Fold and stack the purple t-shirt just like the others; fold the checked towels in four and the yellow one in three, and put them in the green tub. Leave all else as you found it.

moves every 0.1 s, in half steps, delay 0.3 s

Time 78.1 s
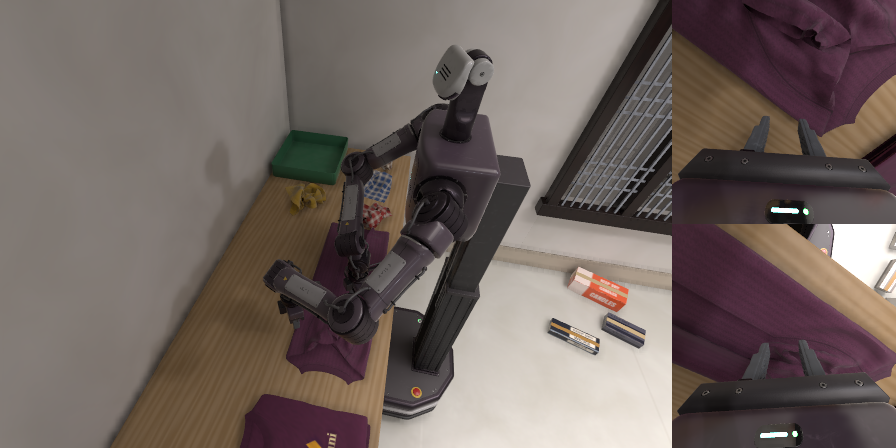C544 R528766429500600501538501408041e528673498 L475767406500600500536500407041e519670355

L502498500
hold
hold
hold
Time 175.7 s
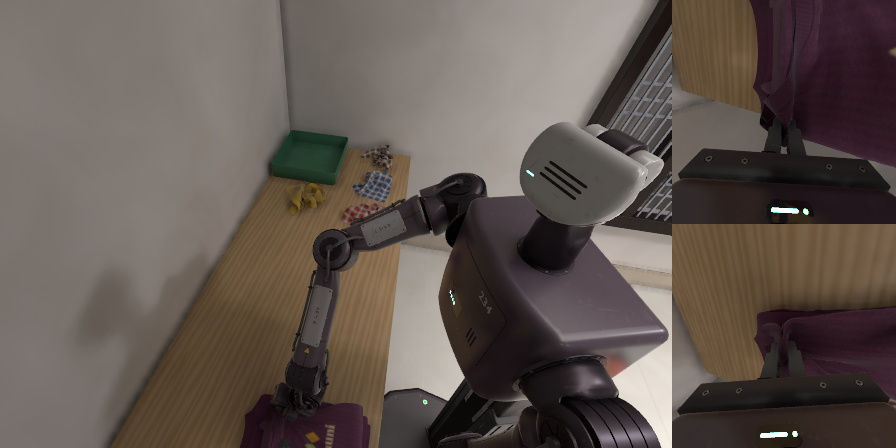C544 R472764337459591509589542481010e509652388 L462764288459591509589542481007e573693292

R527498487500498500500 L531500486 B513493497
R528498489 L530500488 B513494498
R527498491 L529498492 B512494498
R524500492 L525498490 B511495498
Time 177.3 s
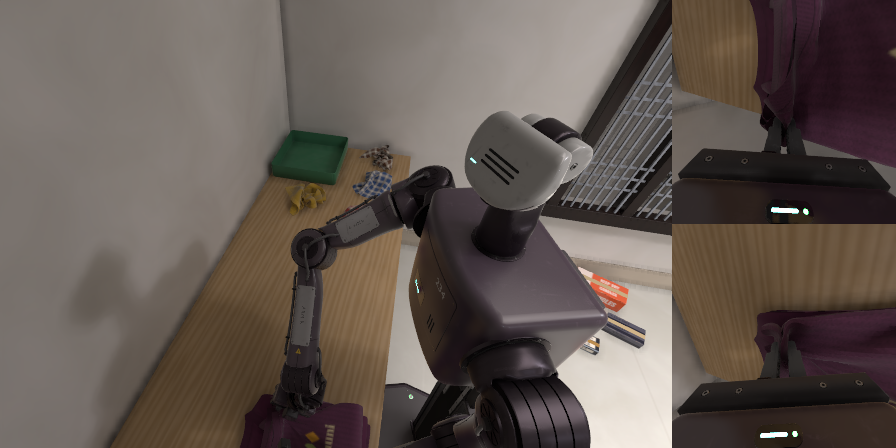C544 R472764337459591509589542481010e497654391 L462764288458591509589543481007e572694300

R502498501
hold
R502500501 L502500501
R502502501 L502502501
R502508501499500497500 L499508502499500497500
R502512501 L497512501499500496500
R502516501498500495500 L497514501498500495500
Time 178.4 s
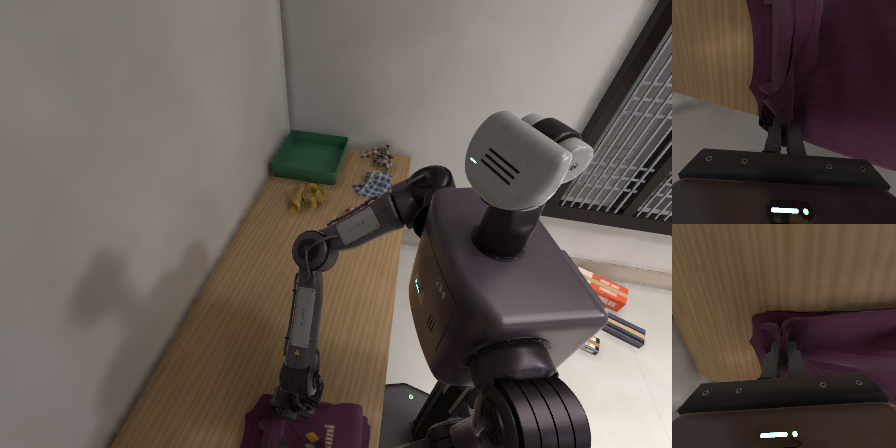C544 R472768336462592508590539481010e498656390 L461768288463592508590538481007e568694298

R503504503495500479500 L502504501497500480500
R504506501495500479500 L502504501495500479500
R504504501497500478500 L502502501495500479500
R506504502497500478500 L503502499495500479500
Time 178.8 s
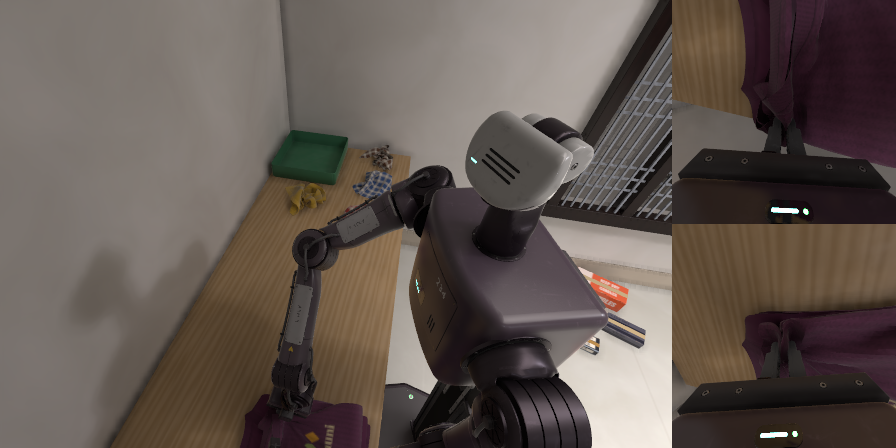C544 R472769336474597505594526480010e497656392 L461769288475597505595526480007e562694295

R506504502495500479500 L504502501497500480500
R505502504496500482500 L504500501496500482500
R503502503497500484500 L504500501495500483500
R504502501498498487500 L504500501498500489500
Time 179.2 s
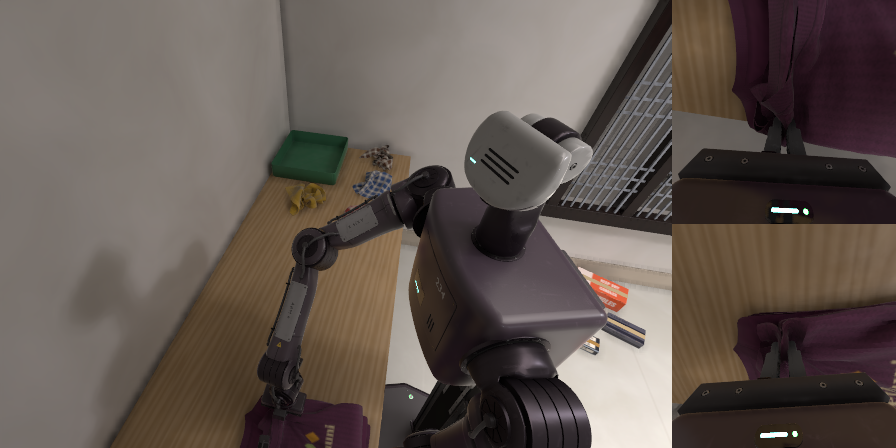C544 R472770336490599502597510479010e497656392 L460770288490600502597510479007e554692292

R506500502499498491500 L504498501498500493500
R506500502499500496500
hold
hold
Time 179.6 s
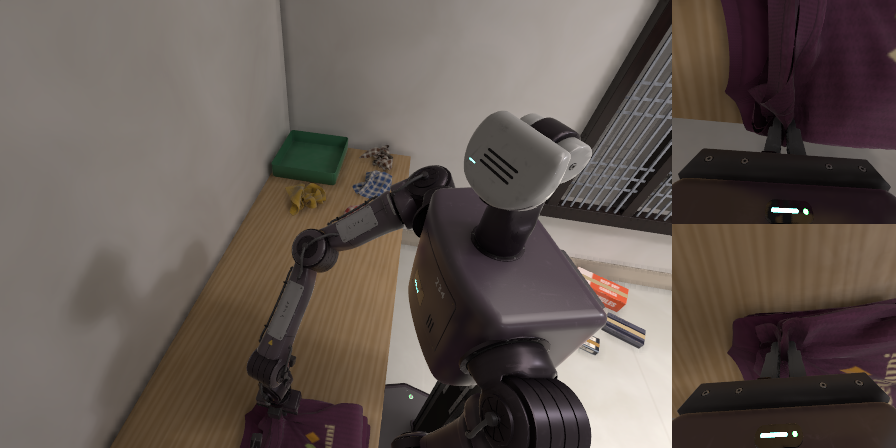C544 R472770336499600500598501480010e498656391 L461770288500600500598500479007e549691291

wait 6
R503500503501500498510 L502498501500500500509
R503500503501500498514 L500498500500500500518
R499500504 L497498501
R496500505501500498519 L495498502499500497526
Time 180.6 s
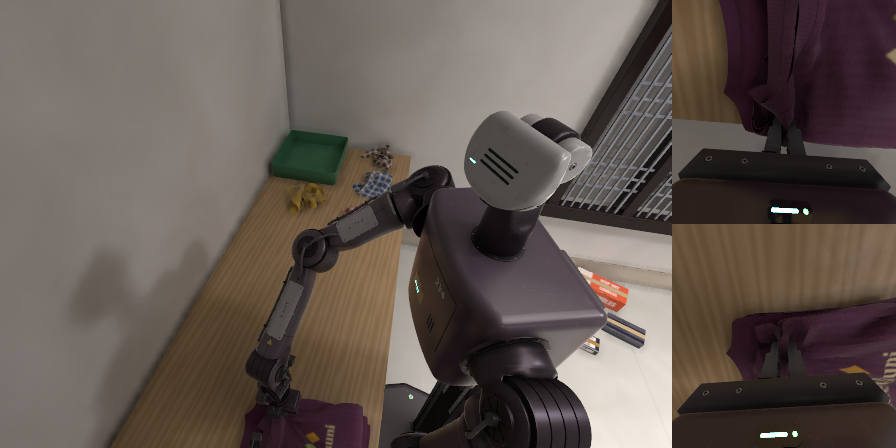C544 R472770336500600500598500479010e498656391 L461770288500600500598500479007e549691291

R494498504 L492498504
R492498504499500497508 L490500503499500497526
R490498503 L490498503
R492498504499500497509 L492498504501500498509
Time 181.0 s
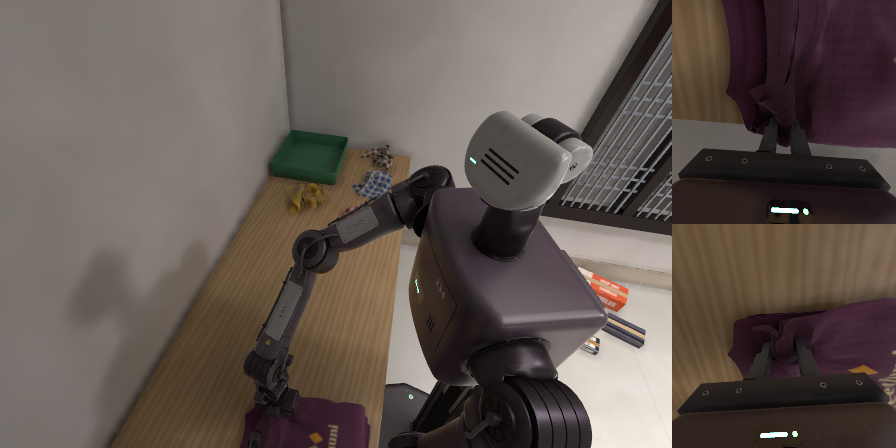C544 R471770337501600500598499479033e498656390 L459770288501600499598499479030e546690291

R495498502 L492496504501500498500
R492498504501500498509 L494496504499500497508
R492498504 L495498502
R492498504498500499508 L493498502499500497509
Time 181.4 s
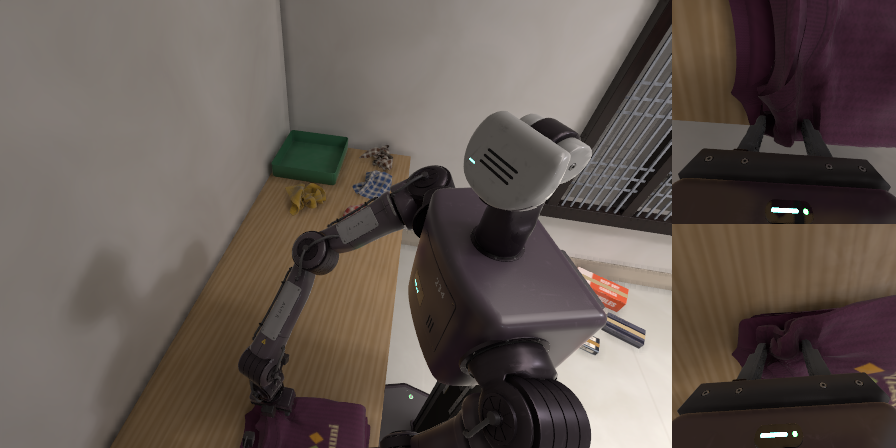C544 R469770337503600499598497480051e498656389 L457770289503600500598497479051e543689291

R494498504499500497500 L492498504
R494498506501500498507 L492498504501500498506
R494498504500500500500 L493498502
R495498502 L493498502
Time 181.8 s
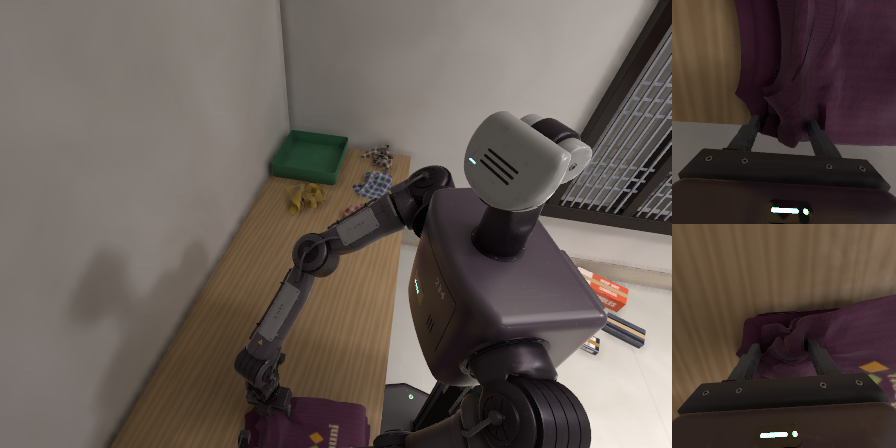C544 R466770338505600499598495479068e498656387 L455770289505600499598495479068e539687291

R497498503 L497498503
R499496504 L499496502
R499490502 L499490502
R499484502 L499484502499500502500
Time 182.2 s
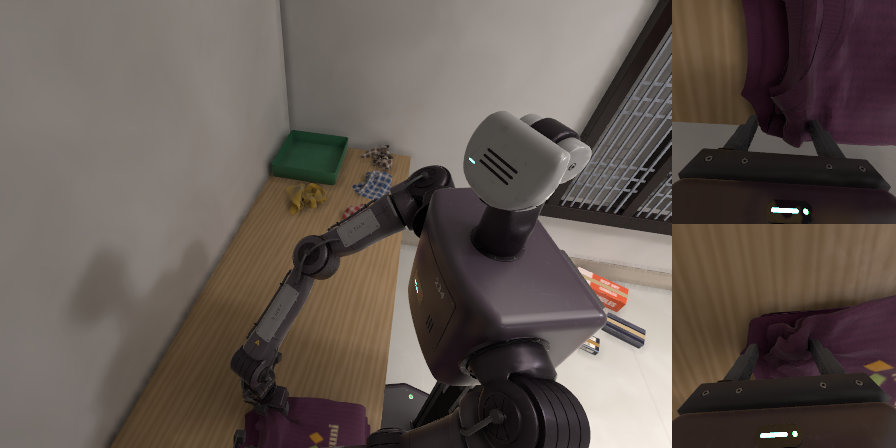C544 R465770338505600499598495479075e499656386 L453770289505600499598495479075e536686291

R501474503501500504500 L501474503501500504500
R503464503501500509491e480474525 L504464501502500507492
R508452503502500511500 L508452501502500511500
R513444500503500514480 L511444498503500516481
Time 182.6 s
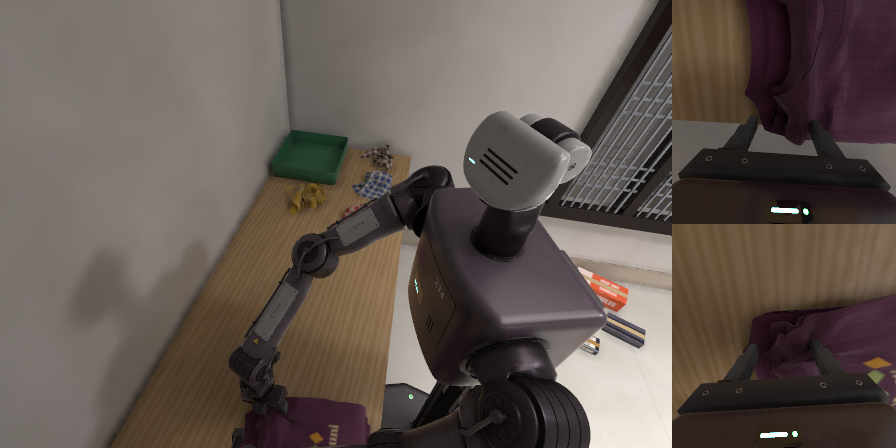C544 R464767338504600499598496479075e497654388 L452767290504600499598496479075e538686291

R518442498503500516500 L518444496503500516500
R522446497503500514469 L522446497502500513488
R524454498502500511500 L522454497502500511500
R522464497501500509500 L520464497501500509500
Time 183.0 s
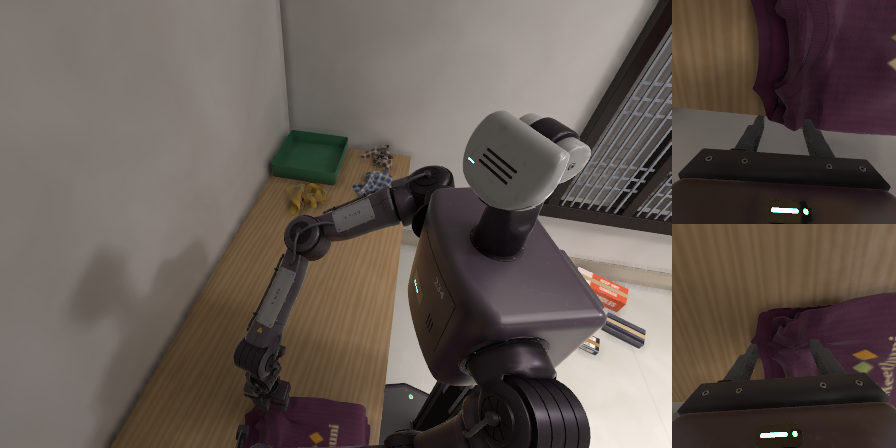C544 R466755338493600501598507480069e493647396 L454756289493600501598507479056e549691292

R513480498502500505500 L513480498501500504500
hold
hold
hold
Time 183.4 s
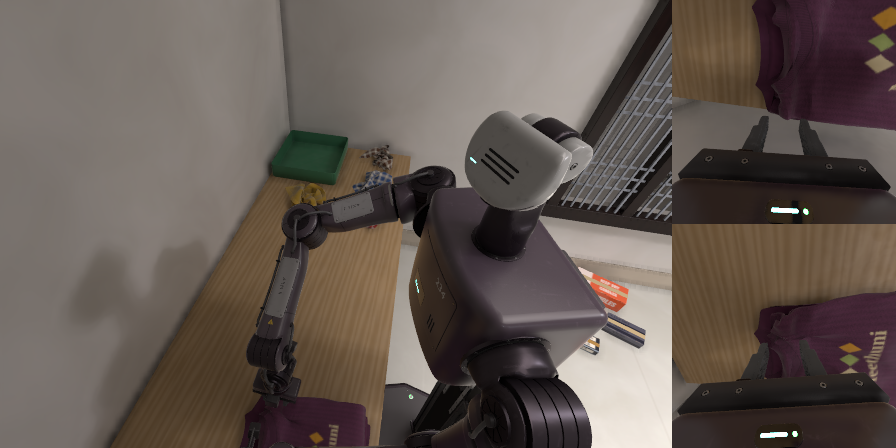C544 R470748337486599503597514480044e491644399 L458748288486599502597514479044e557693292

L504498501
hold
hold
R504500501
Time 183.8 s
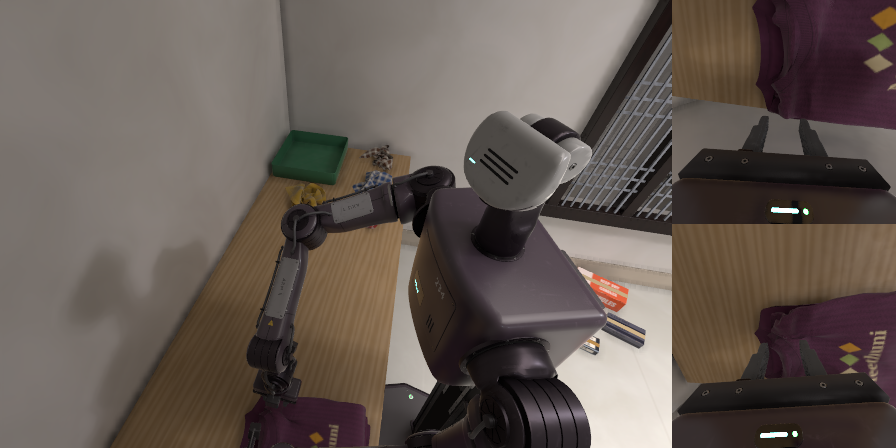C544 R470748337486599503597514480044e491644399 L458748288487599503597514479044e557693292

R504500501
hold
R502498501
hold
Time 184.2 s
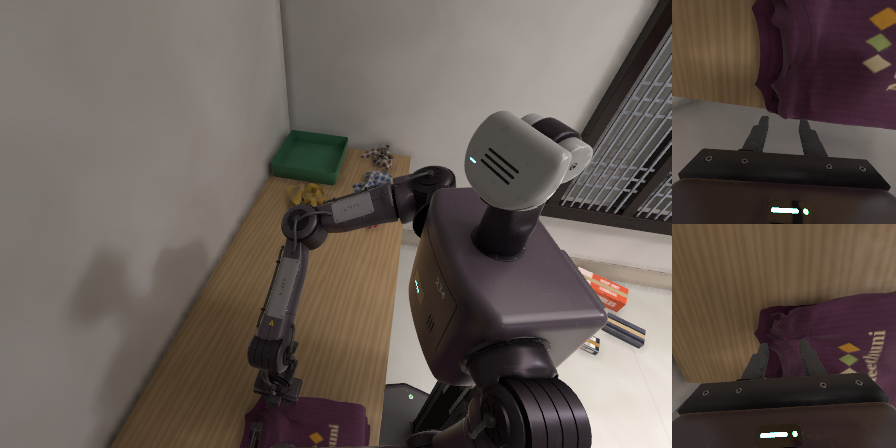C544 R470748337486599503597514480044e491644399 L458748288487599503597514479044e557693292

R504500499500500500496 L506500502500500500497
R509504499 L509504503
R517512495499500497485 L519512505499500497500
R522520491498500495500 L530520506499500496500
R528526489498500493469 L536526507499500496500
R530532488498500493500 L540532508498500493472
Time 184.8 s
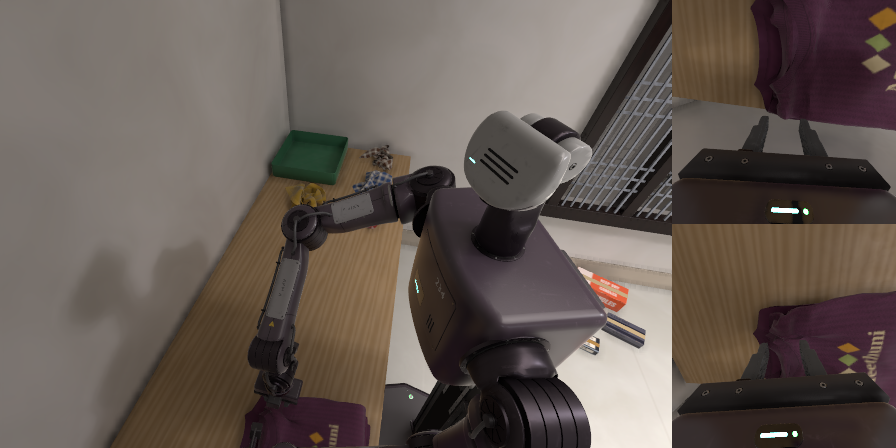C544 R471749336487599503597514480044e492645398 L460749289487599503597513479044e558693292

R527536491498500493485 L534534506498500493460
R519536494498500493500 L526534505499500491500
R514534497498500493500 L516534504499500491500
R511534500498500493500 L510532502498500493500
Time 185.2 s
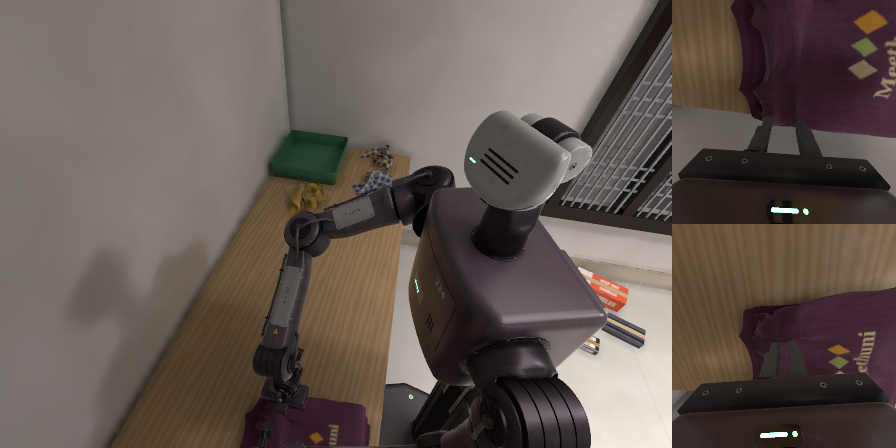C544 R477756334492600502597508479006e494650395 L467756290492600501597508479020e563694292

R506530500498500495500 L506530500498500495500
R506524500498500495500 L506526500
R504518501e504504484 L506518500499500497500
R504512501501500498500e503502486 L504510501
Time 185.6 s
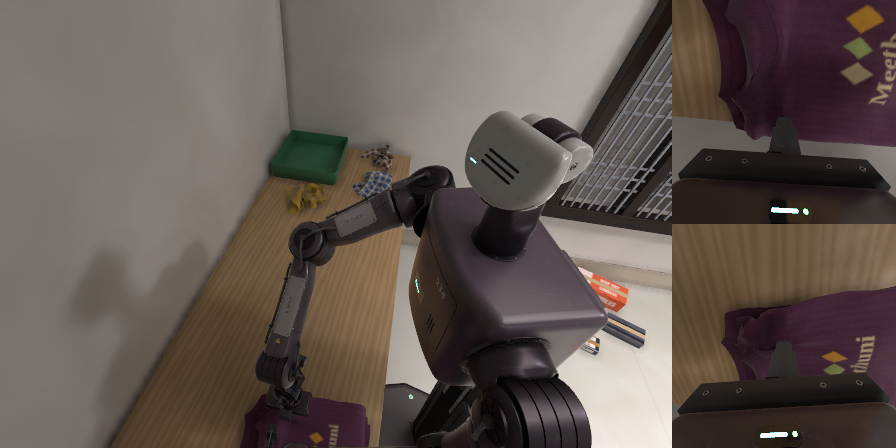C544 R480764333497600501598503479000e496654393 L470763290498600501598502479000e561694292

R502504501e503502492 L500504500
hold
L501498503500500500500
hold
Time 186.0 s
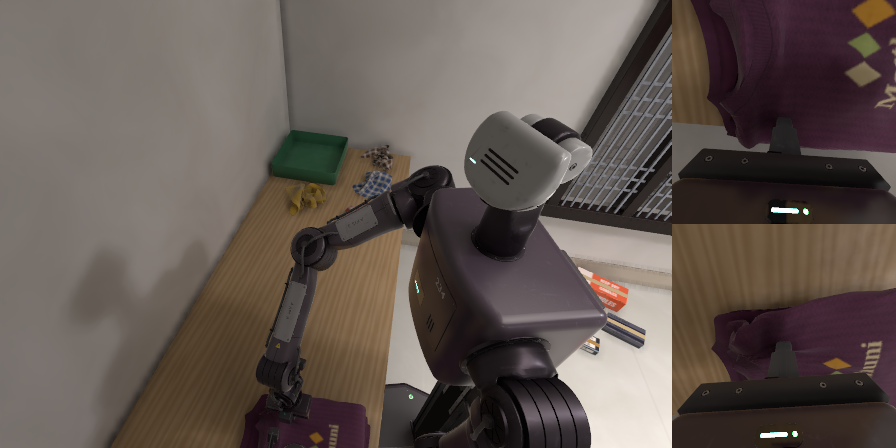C544 R480767333500600500598500479000e497655391 L471767290500600500598500479000e560694292

hold
R499498502 L499498502
R497500503 L497498503
R490500503 L490500503
R485500505 L486500503
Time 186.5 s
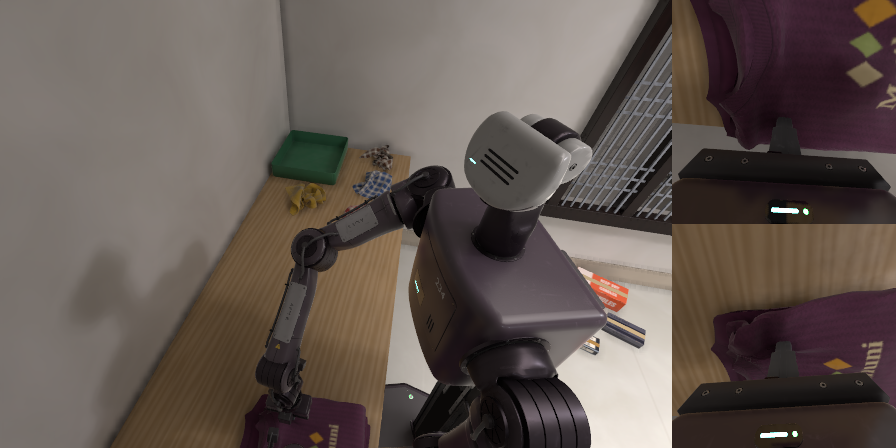C544 R480768333500600501598500479000e497655391 L471768290500600500598500479000e560694292

R481500506 L481500506
R478500507 L478498507
R478500507 L478500507
R476498506 L478500507
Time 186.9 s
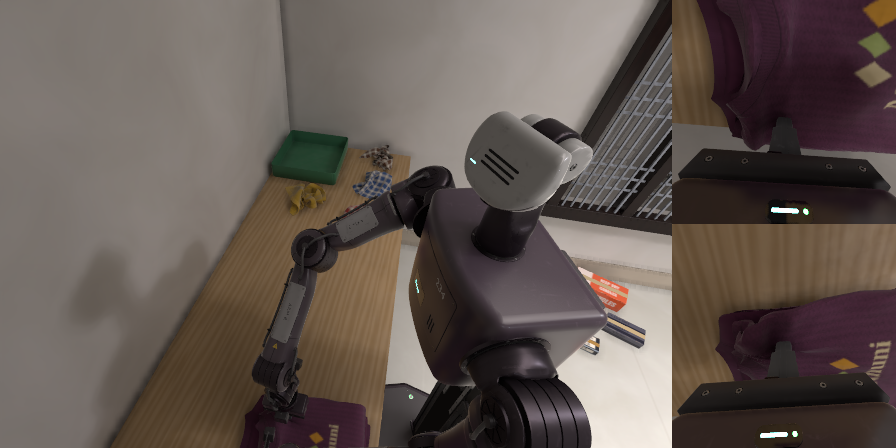C544 R476768333500600501598500479000e497655390 L467768291500600500598500479000e556693292

R476498506 L476498506
R478500507 L476498506
R478500509499500502500 L476500506
R476500508499500504500 L476500506501500503500
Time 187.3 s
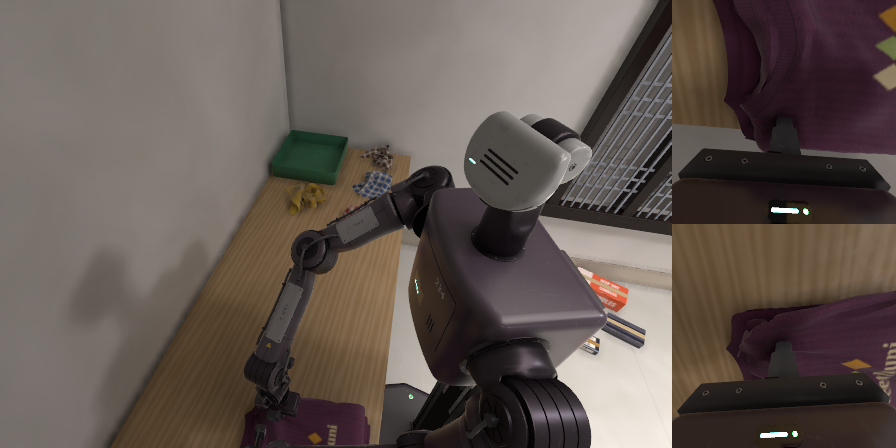C544 R471768334500600500598500479000e497655388 L462768292500600500598500479000e550691292

R476500508501500504500 L476498506501500504500
R476500506501500504500 L476498508501500504500
R476500506501500504500 L476500506501500504500
R476500508501500504500 L476500506501500504500
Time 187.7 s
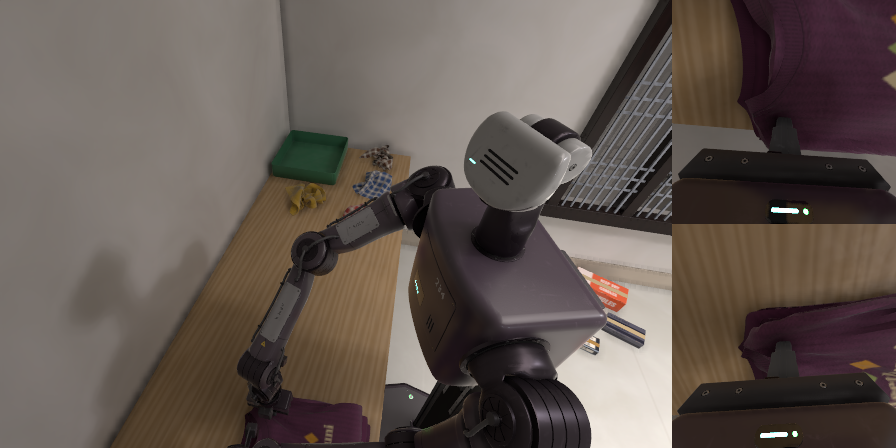C544 R465769336498600500598502479000e498655387 L456768293498600500598502479000e545689293

R476500508502500505500 L476500506502500507500
R474500508502500507500 L474498508502500507500
R475500506502500507500 L472500507502500507500
R473500509501500509500 L470500506501500509500
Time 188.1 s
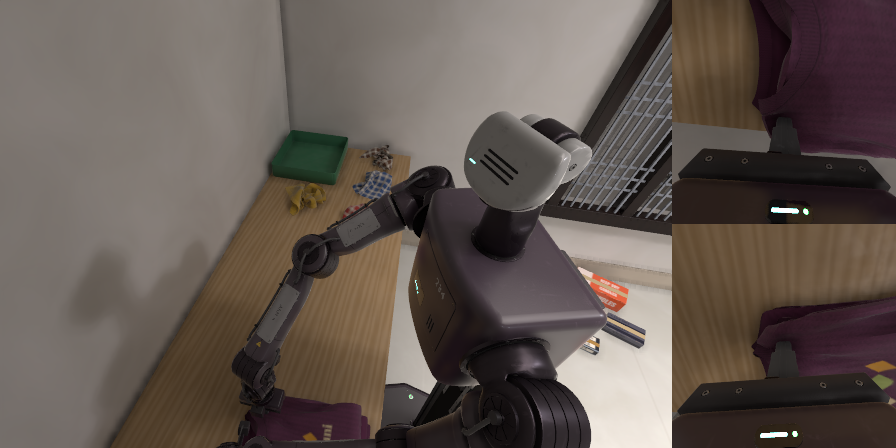C544 R459769337495600501598505479000e498655385 L450769294495600501598505479000e540688294

R476498508501500509500 L476500506501500509500
R478496507502500507500 L480496508502500507500
R486492503502500507500 L485492505502500507500e485492495
R492484504502500507500 L490482503500500506500
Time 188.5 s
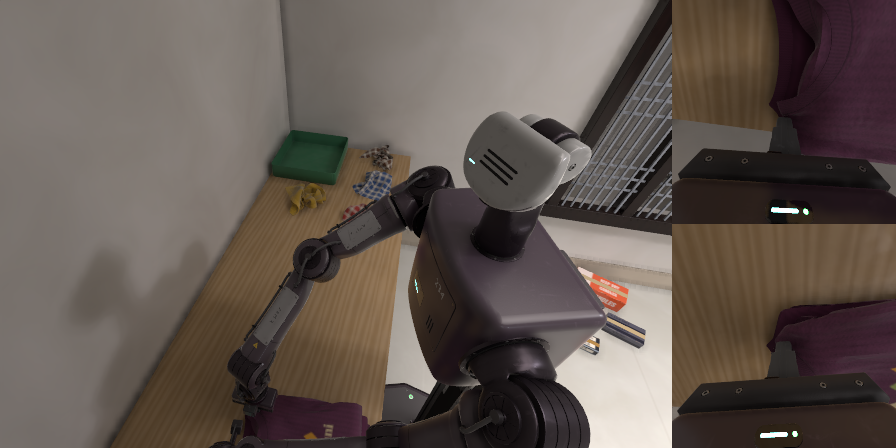C544 R453769339489599502597511479000e499655383 L443769296489599502597511479000e536685295

R496470505500500506500 L497472501501500504500
R501460504501500504510 L499460502502500505510
R502454505501500503508e481470518 L504456501501500504508
R511454500499500502514e481470517 L510456502499500502514
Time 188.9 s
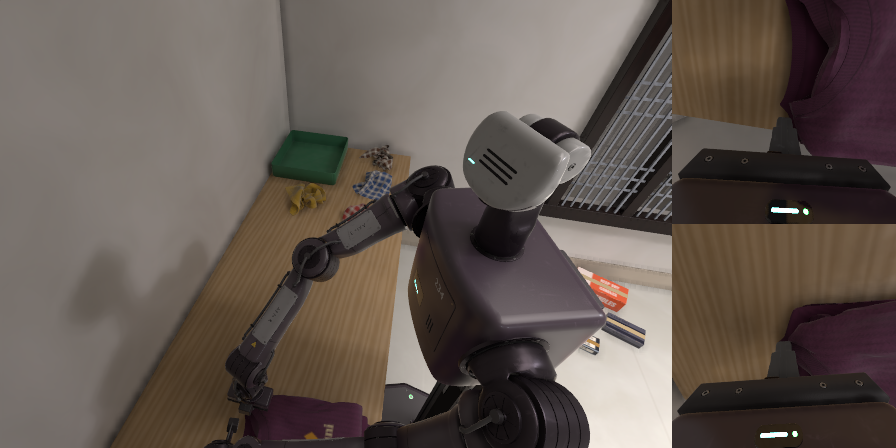C544 R450766339484599503597516480000e497653385 L440766296485599503597515479000e536685294

R522454497 L520452497
R533452497500500500510 L530450494500500500518
R536454494 L537456492
R534460493 L536460494500500500516
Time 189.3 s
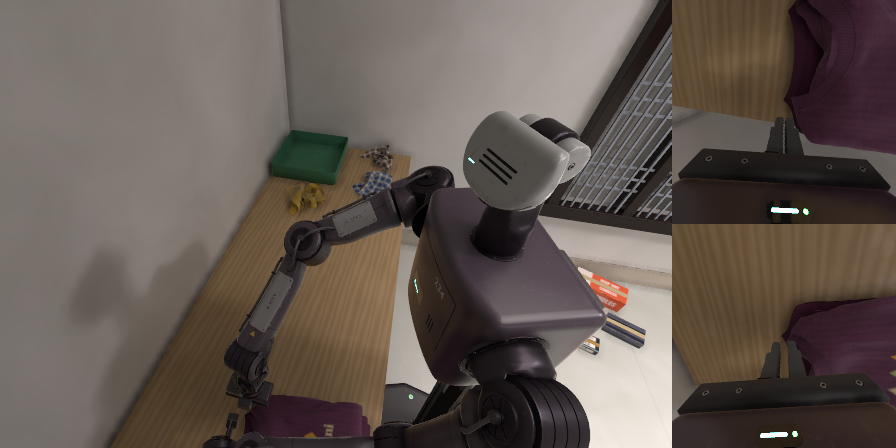C544 R452756339483598503596518480011e493646391 L442756296483598503596517480010e542688294

R527470495 L527472495
R515482499 L516482497
R508492501 L507492498
R504498501500500500503 L504498501
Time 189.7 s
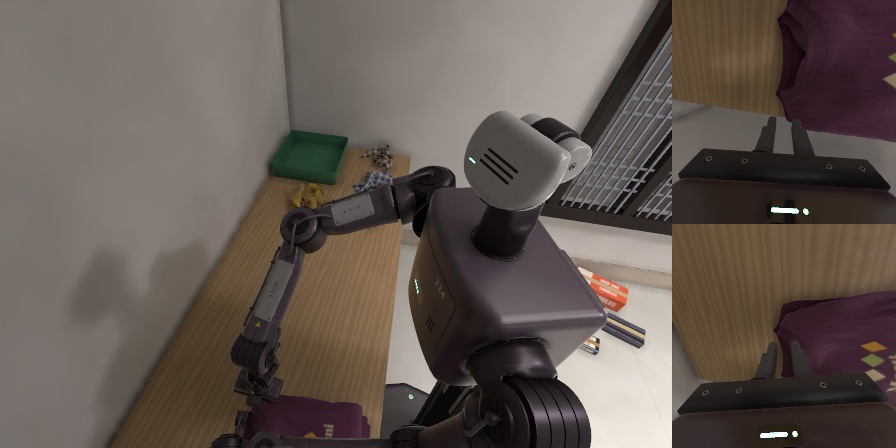C544 R458748337482598503596518480020e491642396 L449748295483598503596518479022e550691294

hold
hold
hold
hold
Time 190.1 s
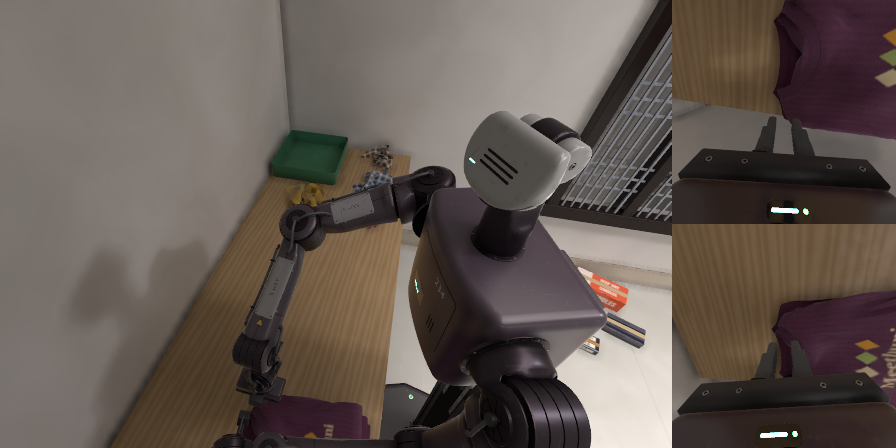C544 R459747337483598503596518480020e491642397 L450747294483598503596517480022e551691294

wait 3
R502498501
hold
R502498501
hold
L502498501
hold
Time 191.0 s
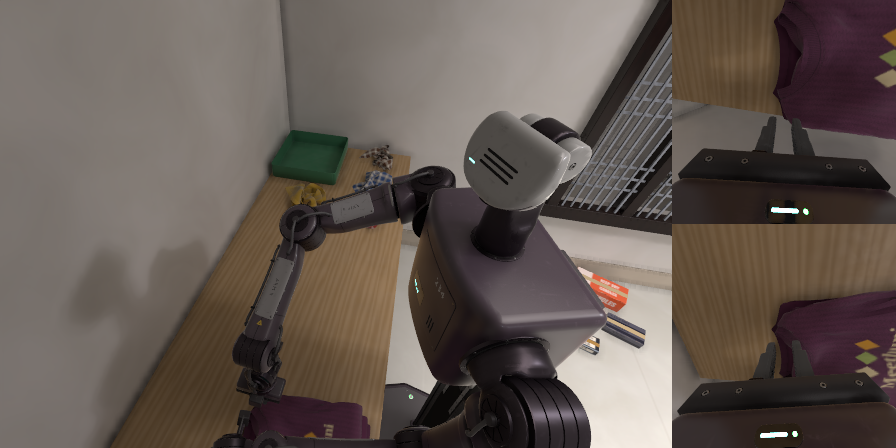C544 R459747337483598503596518480023e491642396 L450747294483598503596517480022e551691294

B500498499
B498494498
B495487496
R502498505500500500500 B492479494
B490472491
B487465489
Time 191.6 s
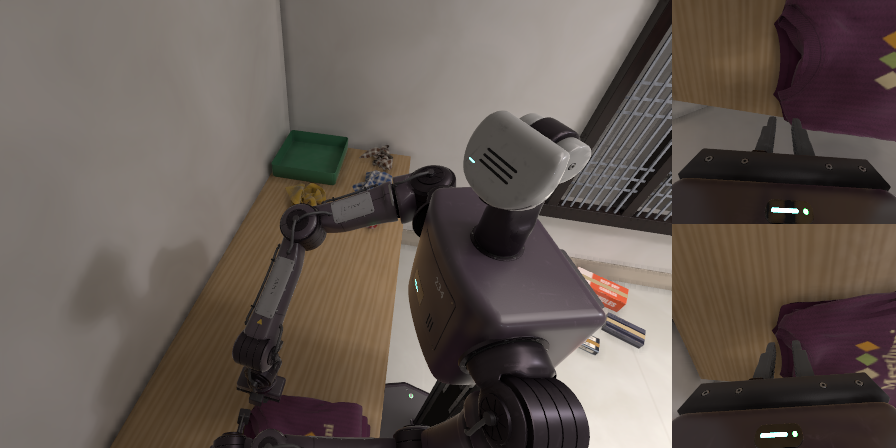C544 R460747340483598504596518479023e492642400 L450747297483598504596517479022e551691297

B485459487
B483455486
B482450484
B480446482
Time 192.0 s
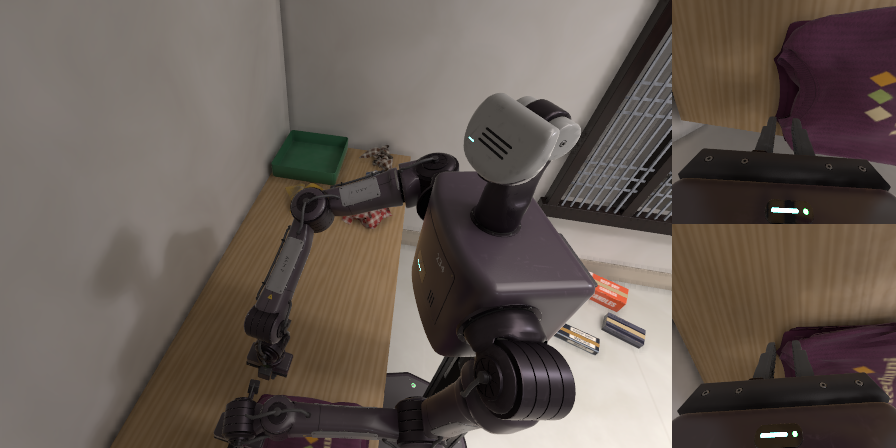C544 R464747360483598504595518476023e498642418 L453747318483598504595517476022e554691313

B479442481
B477440481
B476437480
B476436479
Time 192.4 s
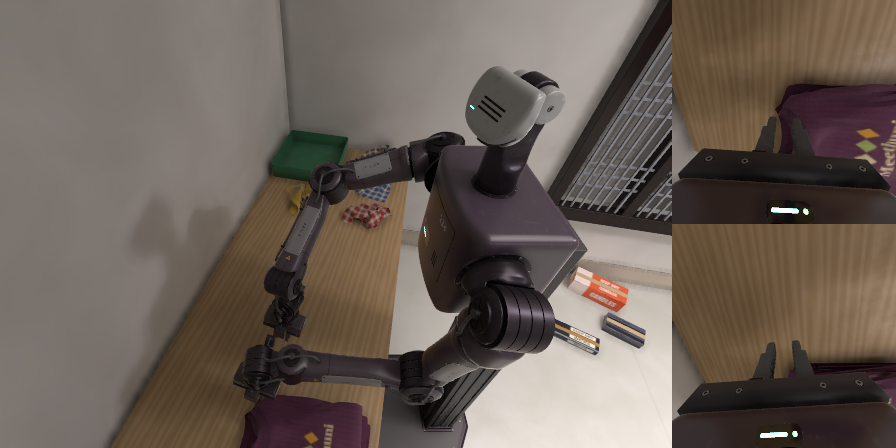C544 R471747391483598505594518471023e509642447 L458747349483598505594517471022e559691339

B476435479
B475435479
B476436479
B477437480
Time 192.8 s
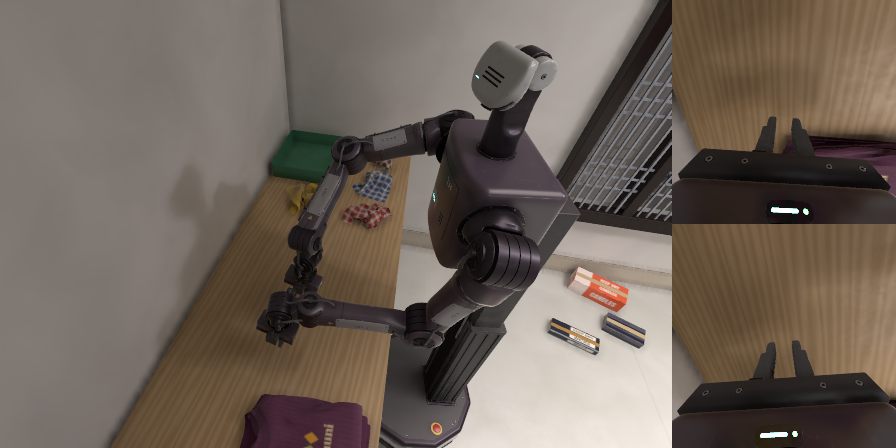C544 R483747427483598506592518465023e524642481 L468747387484598506592517465022e567691370

B478440481
B478443482
B480447483
B482451485
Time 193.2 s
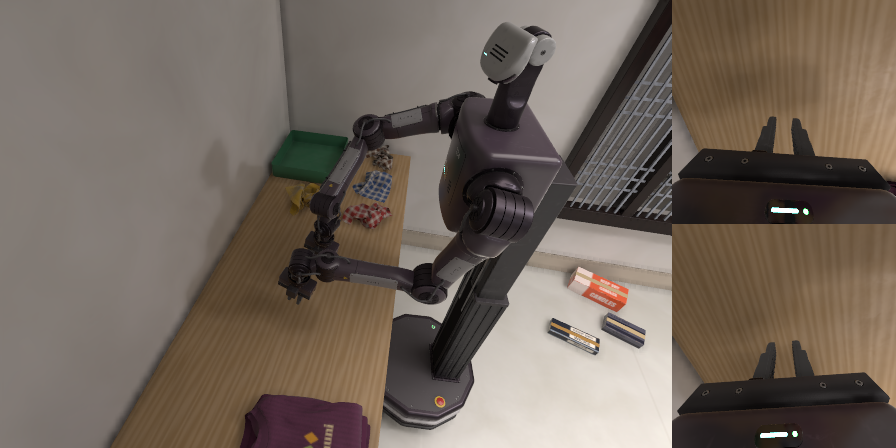C544 R497747463484598507590518459023e541642513 L479747423484598507590517459022e577691400

B484457486
B486462488
B489468489
B491474492
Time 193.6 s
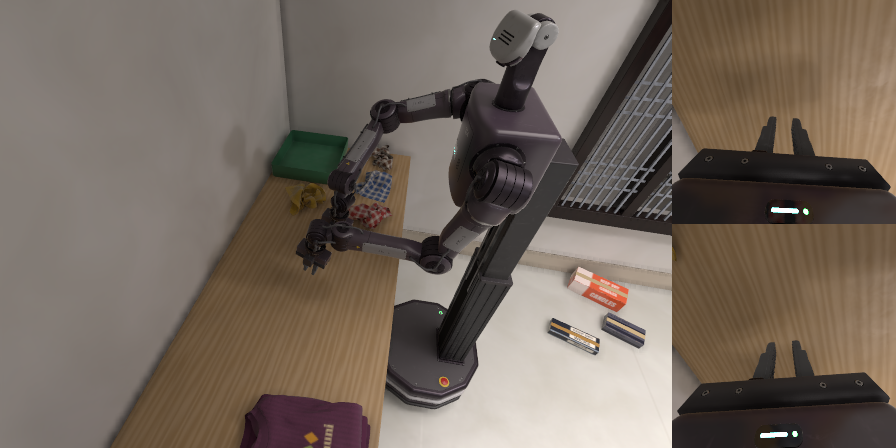C544 R509747490484598508587518455023e555642537 L489747451484598508587517455022e586691423

B493481494
B496488496
R502498496
hold
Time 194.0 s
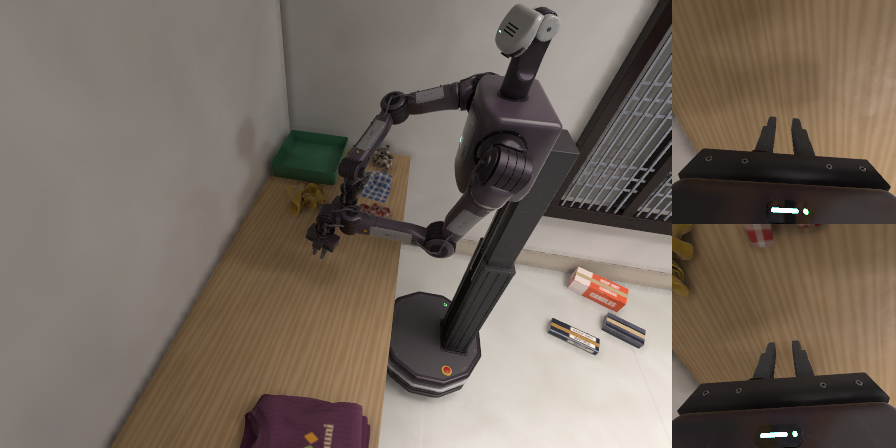C544 R516747504484598508586518453023e564642550 L495747466485598508586517452022e591691435

hold
hold
hold
hold
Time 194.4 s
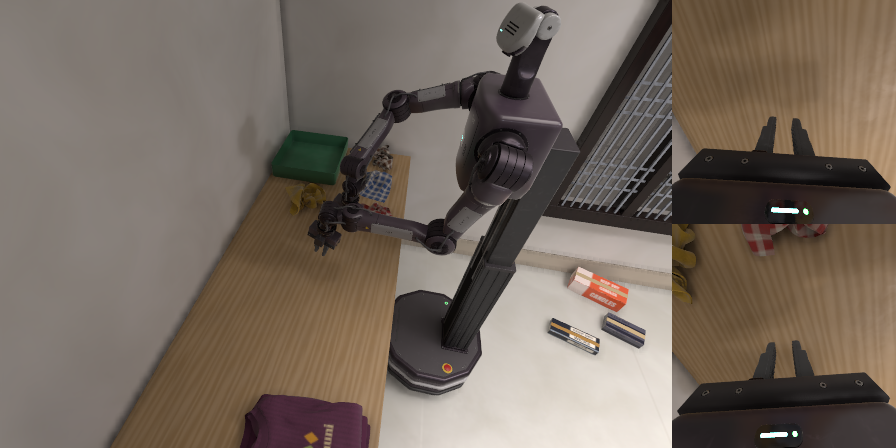C544 R516747505485598509586518452023e564642552 L495747467485598508586517452022e591691436

hold
hold
hold
hold
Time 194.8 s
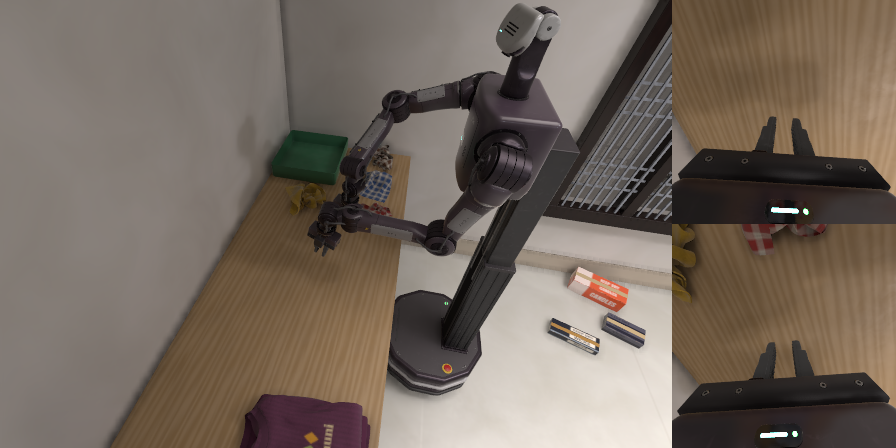C544 R517747505485598509586518452023e564642552 L496747467485598508586517452022e592691436

E499500
E483500
E455500
E425500
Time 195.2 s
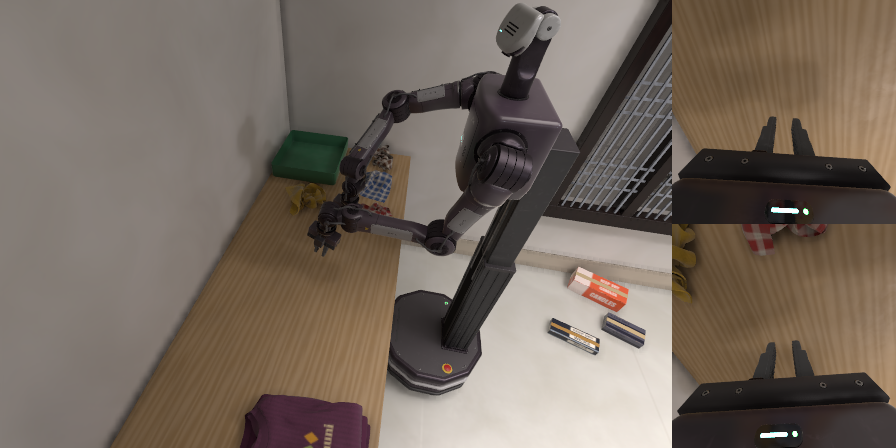C544 R517747505485598509586518452023e564642552 L495747467485598508586517452022e591691436

E409500
E414500
E440500
R503498501
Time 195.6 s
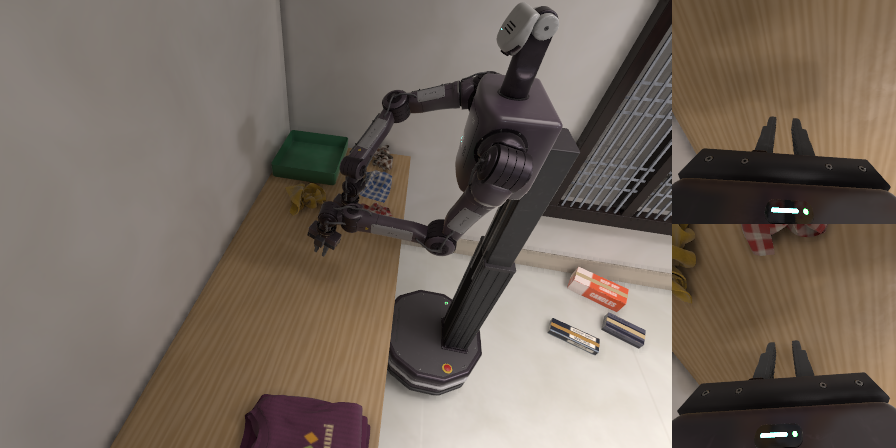C544 R517747505485598509586518452023e564642552 L496747467485598508586517452022e592691436

hold
hold
hold
hold
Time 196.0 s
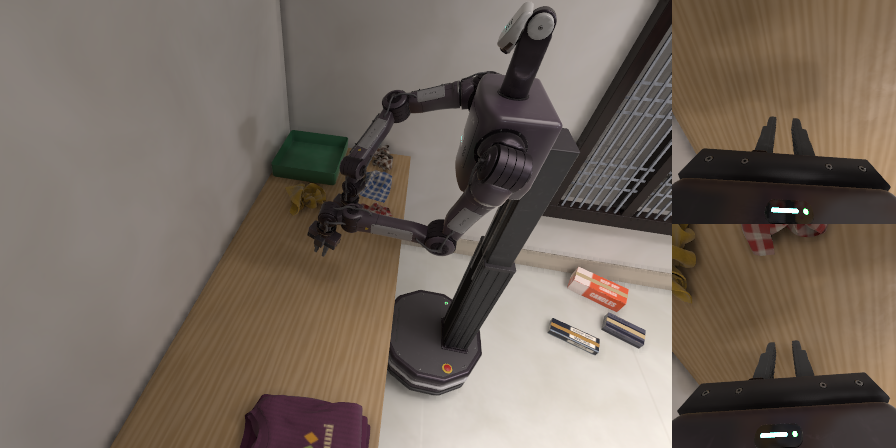C544 R517747505485598509586518452023e564642552 L496747467485598508586517452022e592691436

hold
R509498505500504500500 L506498499501502502500
R515498509500508500503 L511496495502506504504
R525498517497514499500 L519494489502512505500
R534496526496520500507 L528492485503516507509
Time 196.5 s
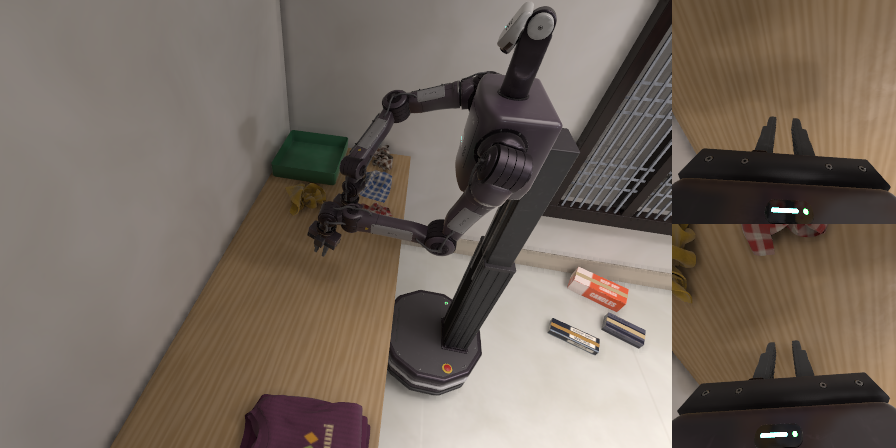C544 R517747505485598509586518451023e565642552 L496747467484598509586518452022e592691436

R544496535495526498500 L536492484503520512500
R551496541497532497512 L540490482504524514504
R554496542497534497500 L541490479506526513500
R549496537495530498500 L537492479505524511500
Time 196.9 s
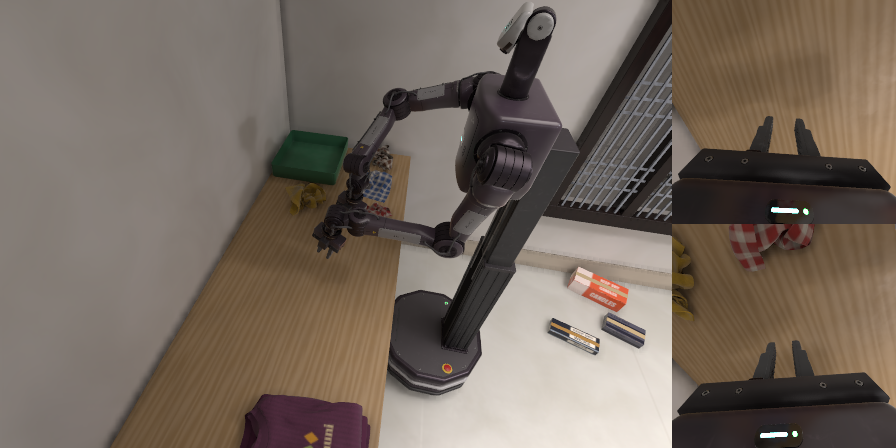C544 R524746510487599508578515439030e567643561 L501746463480597513578524442031e601693435

R530498522497518497500 L523496488503514507500e524500505
R510500507 L509498496e500502489
Le488502483
R502498499500500500504 L500500496500502500504
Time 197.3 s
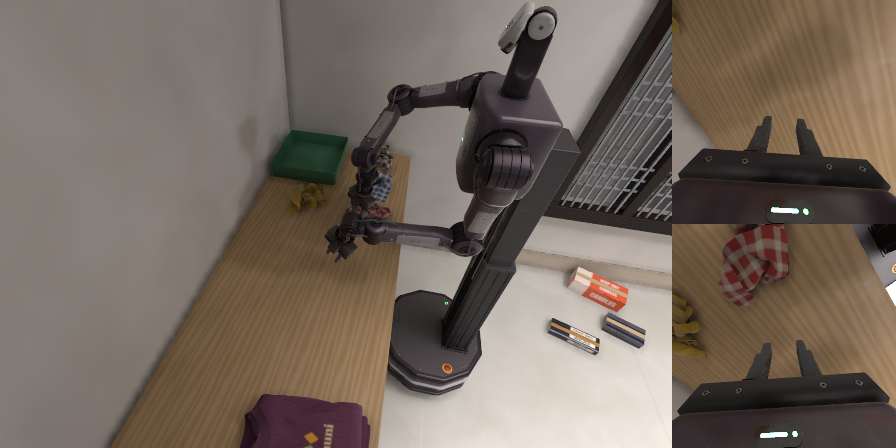C544 R533746518490599508563512423035e572644570 L508744460474594520565532432035e612694437

R519496513498512501500 L514496492502510504500e506500495
R540496530497524499500 L534490487504518509500e527498506
R537498525497520499500 L532492488503516507500e521500502
R517498510 Le497502488
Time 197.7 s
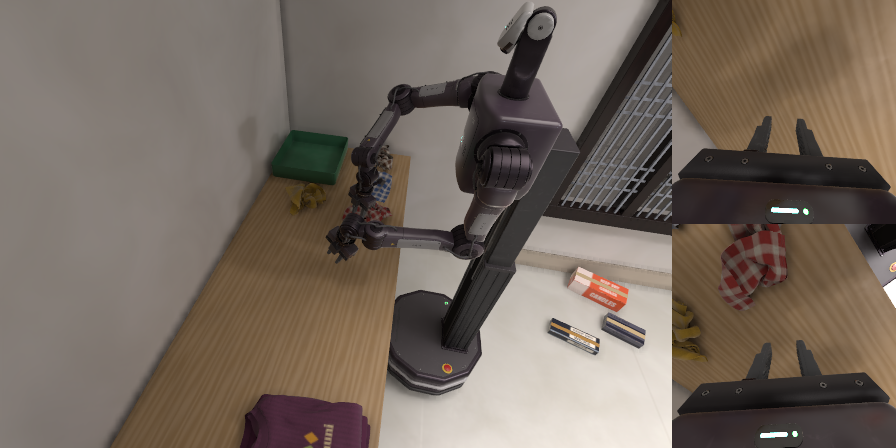C544 R534746519491599508560512421035e573644572 L509744459474594521563533430035e613694435

Le482504475
R497500499499500498504 L497500497500500500505e478504466
R516498510499510498500 L511496491502508504500e491504465
R539496528497524499505 L531492482504518509504e517500488
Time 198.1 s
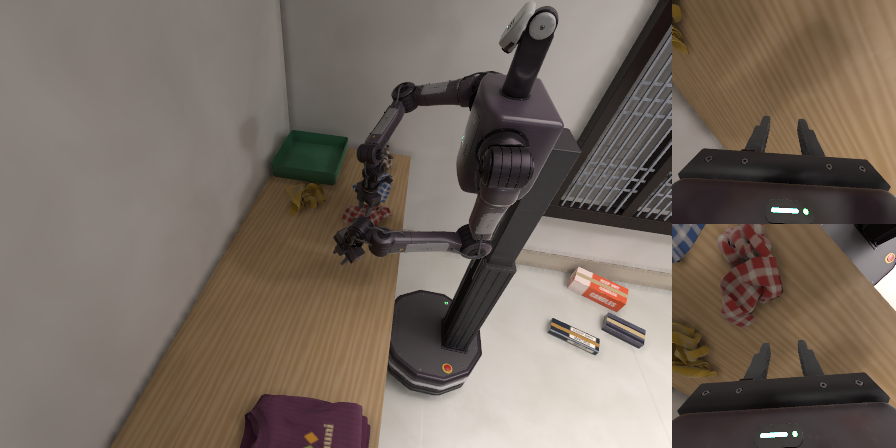C544 R539746523492599507553510416039e576645576 L513743457472593525556536426039e616694435

R555496539495532498500 L544488480506524513500e528498505
R556496543495534498504 L546488481506526513504e526496508
R553496540495532498500 L544490480506526513500e520496506
R550496539497532497505 L540492478506526513505
